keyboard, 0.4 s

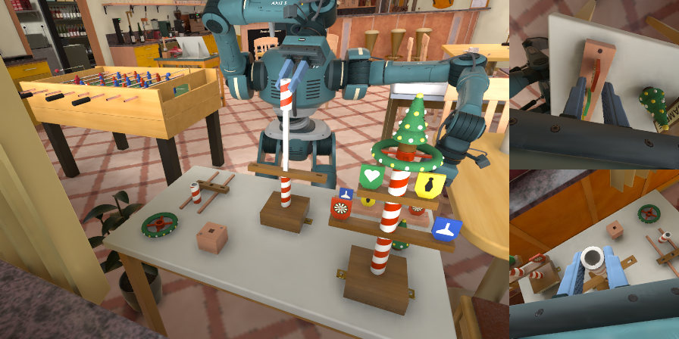R 67 152 666, -48 71 -51, -73 -1 68, 27. L 441 461 627, -19 98 8, -39 0 -92, 23. Base. Camera 550, -3 49 87, 100 5 0

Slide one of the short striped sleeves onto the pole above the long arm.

R> f8 x6
